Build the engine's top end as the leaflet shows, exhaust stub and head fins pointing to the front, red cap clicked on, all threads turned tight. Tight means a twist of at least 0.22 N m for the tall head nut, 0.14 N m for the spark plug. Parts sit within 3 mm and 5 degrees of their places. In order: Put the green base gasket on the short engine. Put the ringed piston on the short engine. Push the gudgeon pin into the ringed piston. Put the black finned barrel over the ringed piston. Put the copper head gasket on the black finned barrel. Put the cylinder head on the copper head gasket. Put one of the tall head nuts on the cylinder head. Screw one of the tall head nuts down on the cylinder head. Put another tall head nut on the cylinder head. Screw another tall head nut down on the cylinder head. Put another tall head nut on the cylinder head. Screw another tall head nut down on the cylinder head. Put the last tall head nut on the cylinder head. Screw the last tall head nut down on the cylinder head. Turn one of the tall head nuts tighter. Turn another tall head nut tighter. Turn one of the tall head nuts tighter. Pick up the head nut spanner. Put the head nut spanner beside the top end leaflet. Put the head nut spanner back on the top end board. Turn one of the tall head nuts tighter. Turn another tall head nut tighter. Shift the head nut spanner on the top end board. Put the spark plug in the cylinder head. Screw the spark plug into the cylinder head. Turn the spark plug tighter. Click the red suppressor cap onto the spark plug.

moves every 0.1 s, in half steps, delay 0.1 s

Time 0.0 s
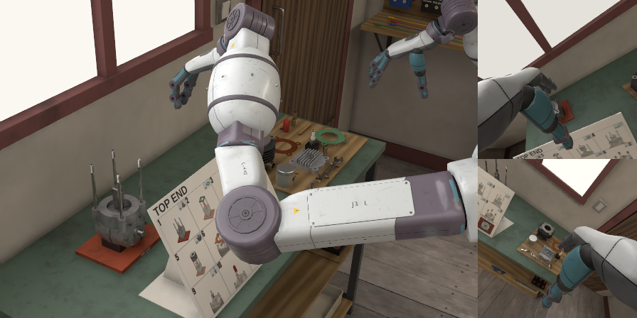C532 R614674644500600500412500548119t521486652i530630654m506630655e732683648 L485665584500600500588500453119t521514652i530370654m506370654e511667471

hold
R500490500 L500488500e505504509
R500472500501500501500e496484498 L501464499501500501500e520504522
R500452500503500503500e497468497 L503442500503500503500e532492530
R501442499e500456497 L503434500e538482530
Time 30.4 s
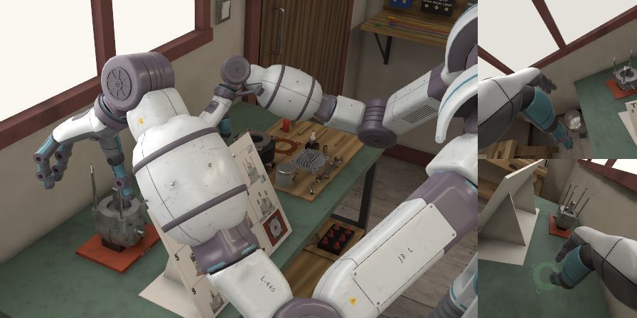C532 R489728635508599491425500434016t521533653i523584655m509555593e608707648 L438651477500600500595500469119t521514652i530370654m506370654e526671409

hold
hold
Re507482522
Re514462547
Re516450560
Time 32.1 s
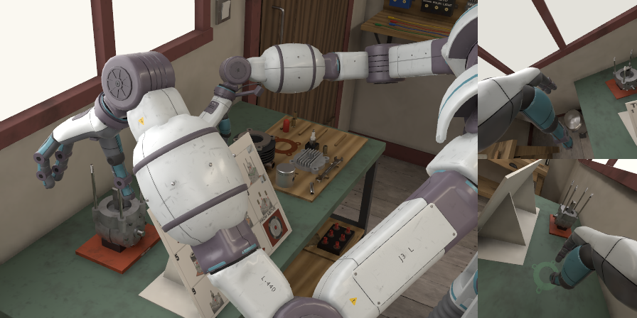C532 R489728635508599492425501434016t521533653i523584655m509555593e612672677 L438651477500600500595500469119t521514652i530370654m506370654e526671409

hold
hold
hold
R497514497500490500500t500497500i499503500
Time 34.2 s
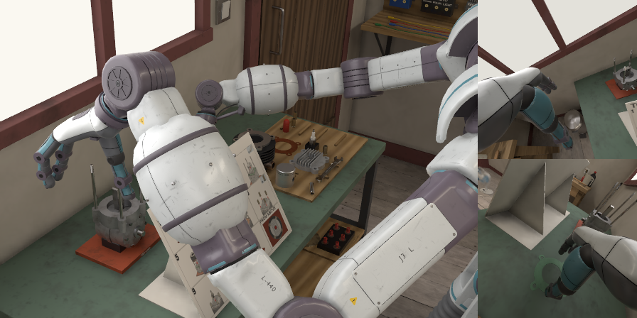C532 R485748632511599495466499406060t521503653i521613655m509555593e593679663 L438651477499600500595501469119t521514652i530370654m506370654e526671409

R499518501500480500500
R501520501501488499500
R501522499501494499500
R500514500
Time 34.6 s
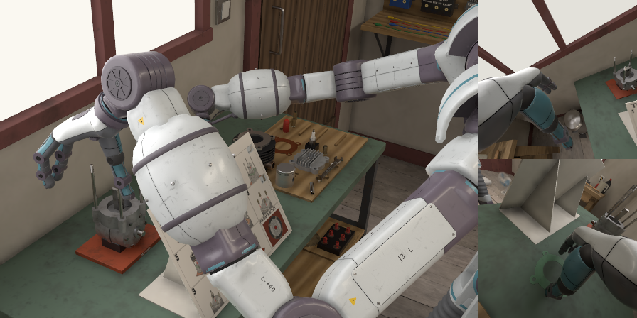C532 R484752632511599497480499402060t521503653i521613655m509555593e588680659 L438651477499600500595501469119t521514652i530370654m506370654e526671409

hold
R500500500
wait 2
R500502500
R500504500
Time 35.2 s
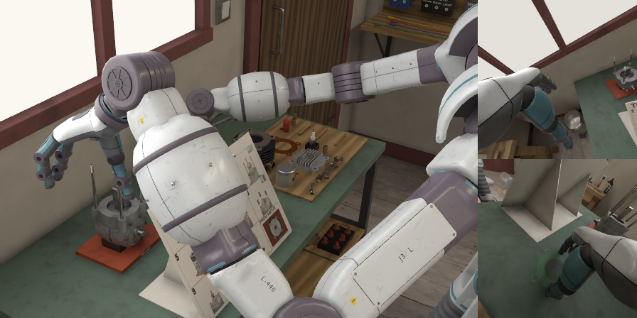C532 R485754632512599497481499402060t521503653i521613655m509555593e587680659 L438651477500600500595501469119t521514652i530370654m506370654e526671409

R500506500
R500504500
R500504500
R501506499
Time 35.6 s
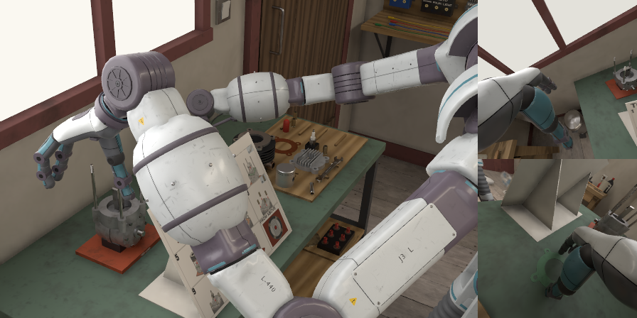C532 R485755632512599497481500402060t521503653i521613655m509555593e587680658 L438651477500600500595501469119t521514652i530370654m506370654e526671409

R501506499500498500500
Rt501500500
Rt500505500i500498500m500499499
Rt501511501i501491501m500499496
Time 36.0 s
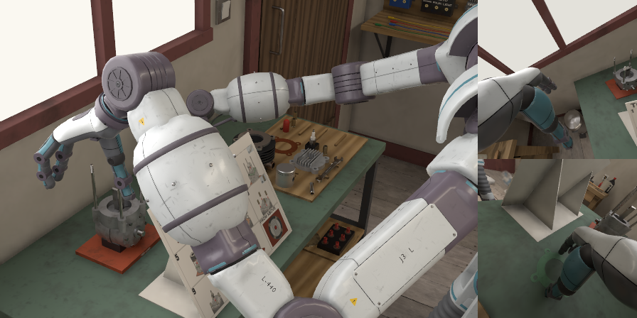C532 R485755632512599498482500402061t521502653i521613655m509555593e587680658 L439651477500600500595501469119t521514652i530370654m506370654e526671409

Rt501518500i501484500
R501504501t501525500i502478500m500500496
Rt501523499i502480499m500500496
Rt501522498i502481498m500500496
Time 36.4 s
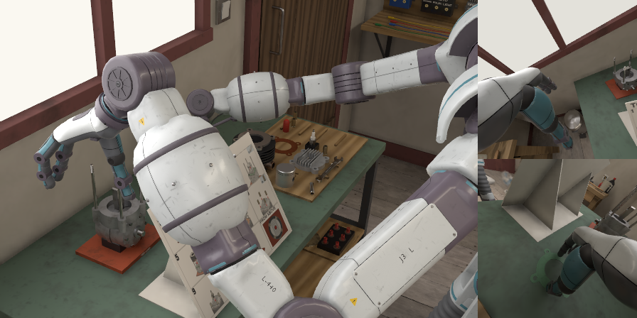C532 R485755632512599498482500402048t521511654i522604656m509554588e587680658 L439651477500600500595501469119t521514652i530370654m506370654e526671409

R500504500m500500496
Rm500500496
Rm500500496
Ri501480498m500500496
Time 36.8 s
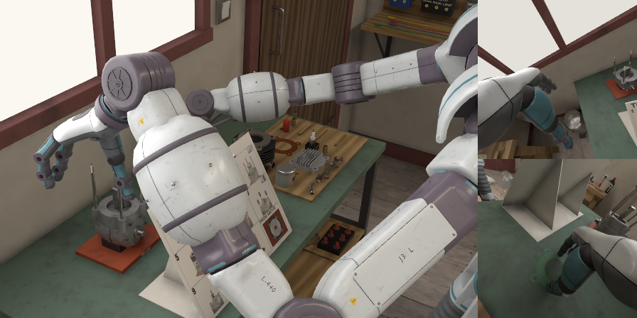C532 R485755632512599498482500402048t521511654i523604655m509554583e587680658 L439651477500600500595501469119t521514652i530370654m506370654e526671409

hold
Rm500501498
hold
R500500500500500500500
R500496500
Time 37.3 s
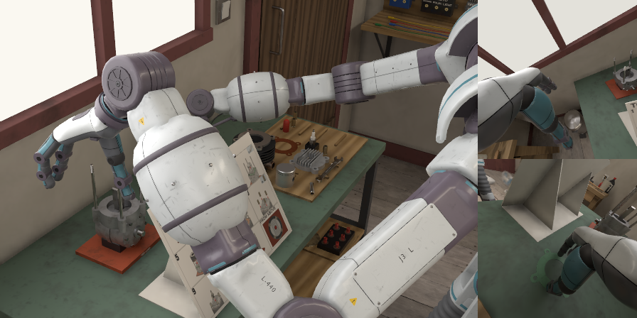C532 R485755632512599498482500402048t521511654i522604655m509555580e587680658 L439651477499600500595501469119t521514652i530370654m506370654e526671409

R499490501
R496480499497500500500
R496474496
R494472495
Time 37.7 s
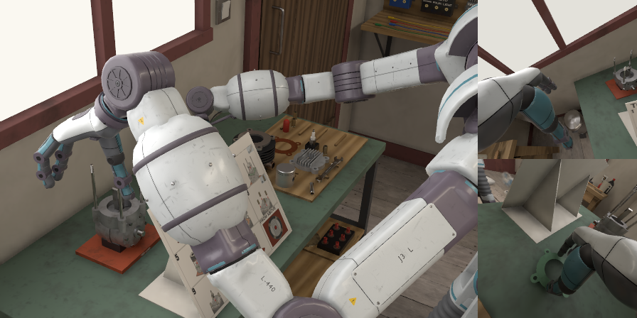C532 R484752632512599497482500402048t521511654i522604655m509555579e587680659 L438651477499600500595501469119t521514652i530370654m506370654e526671409

R494472497
R496482499
hold
hold
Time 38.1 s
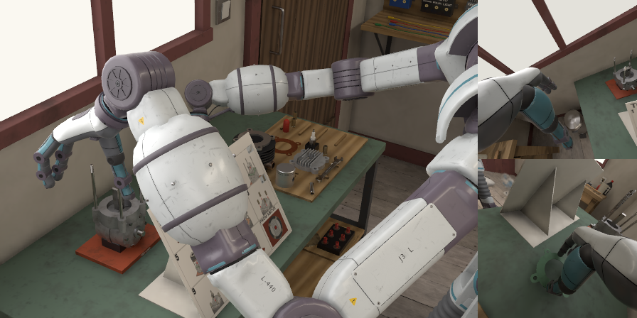C532 R483747631512599497482500402048t521511654i522604655m509555579e586678660 L438651477499600500595501469119t521514652i530370654m506370654e526671409

hold
hold
R501492499
R501484499
R500474500
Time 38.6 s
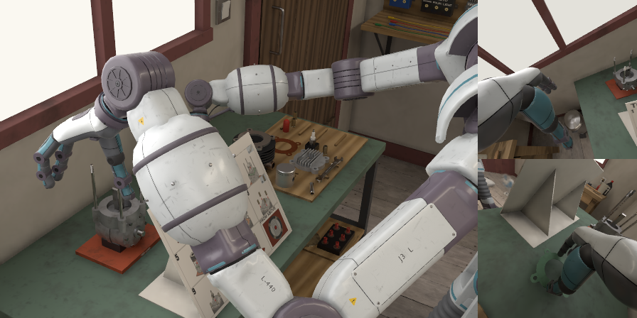C532 R483747631512599497482499402048t521511654i522604655m509555579e586678660 L438651477500600500595501469119t521514652i530370654m506370654e526671409

R500466500
R500452500
R500442500
R500432500e504470520
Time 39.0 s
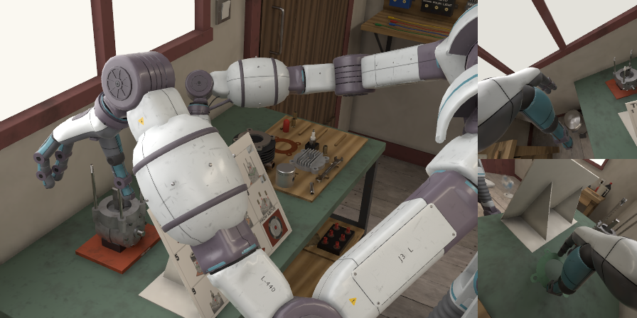C532 R484738631511599497482500402048t521511654i522604655m509555579e587676662 L438651477500600500595501469119t521514652i530370654m506370654e526671409

R500426500
R499422499
R496424496500502500500
R491426489
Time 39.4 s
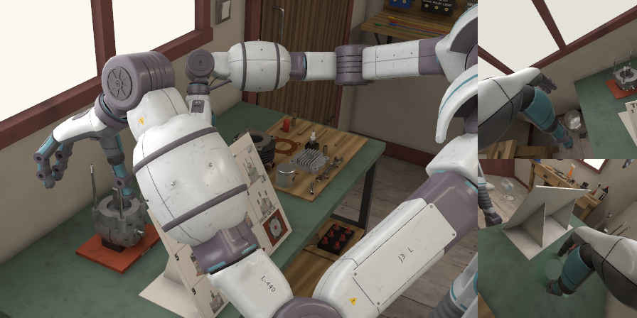C532 R483722631511599498482500402048t521511654i522604655m509555579e588670666 L438651477500600500595501469119t521514652i530370654m506370654e526671409

R483426482499504499500
R476432473499504499500e474472496
R467442465499506499500e468474490
R459450455500506500500
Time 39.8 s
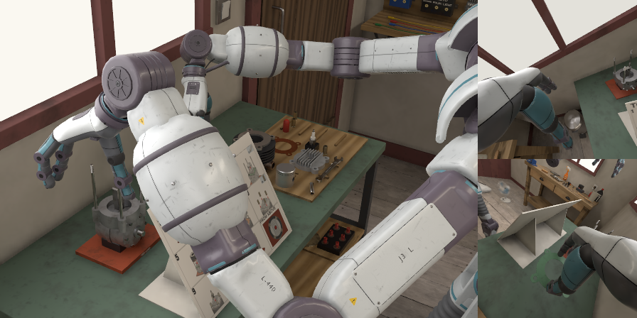C532 R480707626511599497479499402048t521511654i522604655m509555579e585665666 L439651477500600500595501469119t521514652i530370654m506370654e526671409

R455460451501508499500
R453466450501508499500
R450466447500510500500
R450470447500510500500
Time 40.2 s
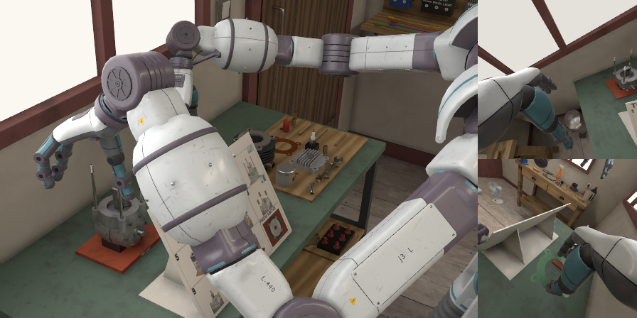C532 R470699616512599497473500404048t521511654i522604655m509555579e576661661 L438651477500600500595501469119t521514652i530370654m506370654e526671409

R450470447500510500500
R450470447499508501500e459480468
R450470447499508501500
R450468447501508501500
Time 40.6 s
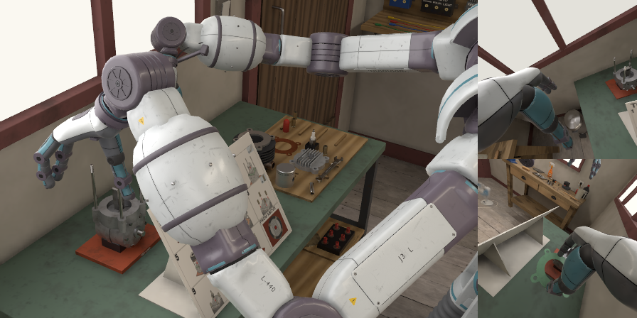C532 R461694606513599495468500405048t521511654i522604655m509555579e566658654 L438651477500600500595500469119t521514652i530370654m506370654e526671409

R452470446500510500500
R452468446500510500500
R450470447500510500500
R450470447501508501500
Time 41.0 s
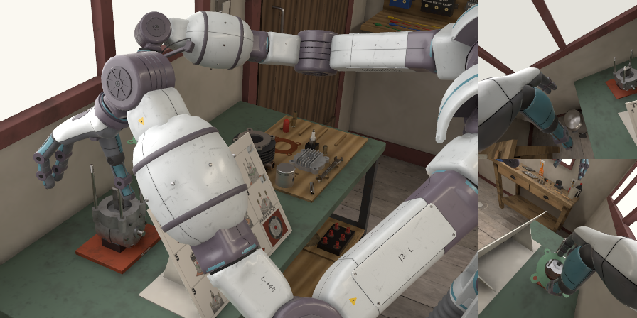C532 R450686594513599494461500408048t521511654i522604655m509555579e557654645 L438651477500600500595500469119t521514652i530370654m506370654e526671409

R450470447501508501500
R450470445501510501500e461468457
R452472446500510500500
R453482450500508503500
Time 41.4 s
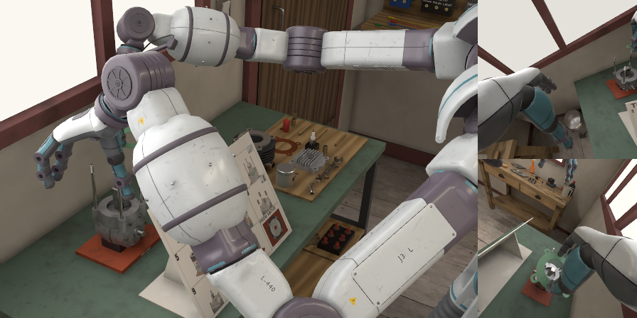C532 R439680582513599494455500411048t521511654i522604655m509555579e548648635 L438651477500600500595500469119t521514652i530370654m506370654e526671409

R456496453500508503500
R466520466501506501500
R479542478500504500500
R491548492
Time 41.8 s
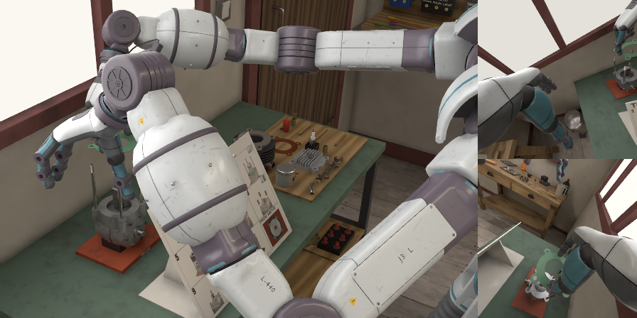C532 R431681574513599493451501413048t521511654i522604655m509555579e541644625 L438651477500600500595501469119t521514652i530370654m506370654e526671409

R497540500
R500524503
R503518500
hold
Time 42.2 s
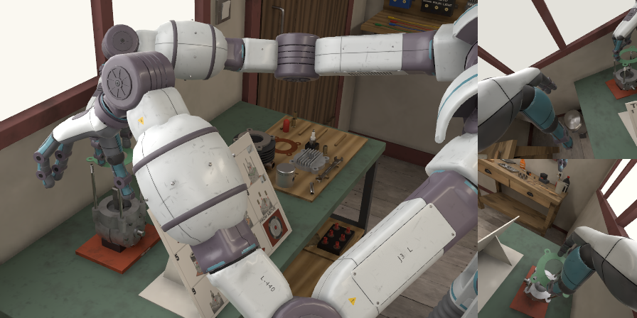C532 R430688573513599493450500413048t521511654i522604655m509555579e541648622 L438651477499600500595501469119t521514652i530370654m506370654e526671409

R499502499501500501500
hold
hold
hold
hold
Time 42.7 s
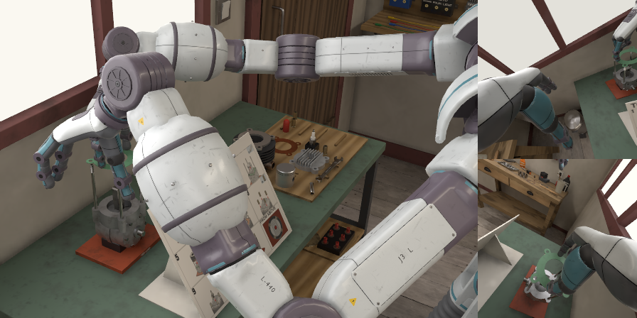C532 R430689573512599494450500413048t521511654i522604655m509555579e542649622 L438651477500600500595501469119t521514652i530370654m506370654e526671409

R501502501
R501506501
R501510501
R500510500
R500510500
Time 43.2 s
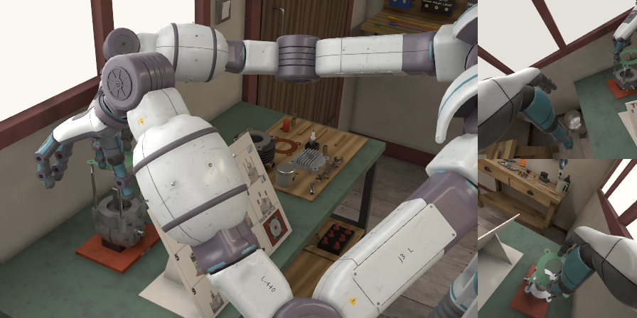C532 R430690573512599494450500413048t521511654i522604655m509555579e542650623 L438651477500600500595501469119t521514652i530370654m506370654e526671409

R500510500
R500510500
R500512500
R500510500
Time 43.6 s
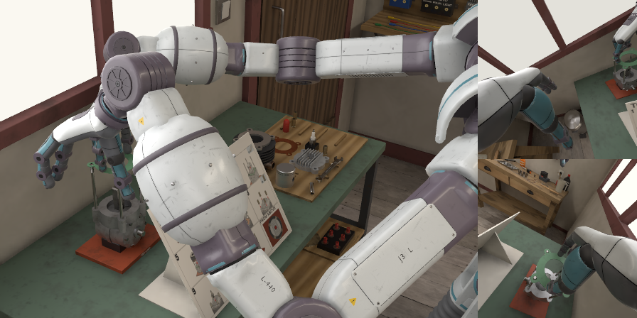C532 R430692573512599493450500413048t521512654i522604655m509555579e542651622 L438651477500600500595501469119t521514652i530370654m506370654e526671409

hold
hold
hold
R500504500
